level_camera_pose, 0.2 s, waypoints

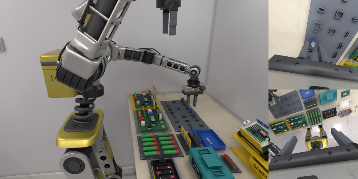R 124 26 661, 0 100 0, 3 0 -100, 110. L 336 468 958, 0 100 0, -100 0 -8, 29. Base. Camera 523, -1 35 94, 100 3 0
R531506415500600500503500400110 L584617489500600500400500492029 B500500500

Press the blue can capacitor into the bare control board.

L584623490500600500400500492029 B499500500
